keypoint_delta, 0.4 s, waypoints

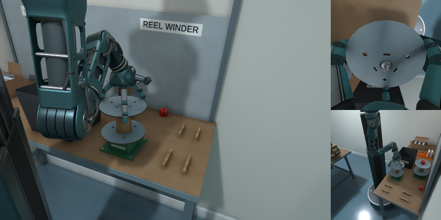R -131 338 642, 0 100 0, -72 0 -70, 148, tips 0 -91 147, 80 46 147, -80 46 147. Base. Camera 514, 4 46 89, 100 -8 0

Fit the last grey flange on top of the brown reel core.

R499499501500500499500499499t500499499i501500499m499501499 B500500500
